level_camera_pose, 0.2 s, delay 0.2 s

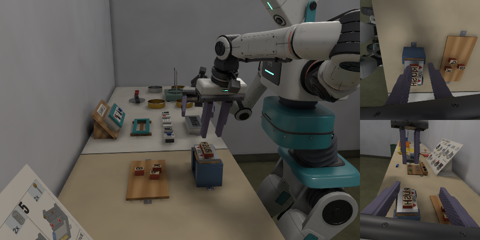R 65 302 992, -8 23 -97, -100 0 9, 90. L 93 302 797, -12 96 25, -95 -4 -30, 37. Base. Camera 505, 0 31 95, 100 0 0
R516575498492523403400500509090 L523576449488596525405496470037 B500500500

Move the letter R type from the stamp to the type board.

R521589479509519402400500491090 L524587464500600501401500489037
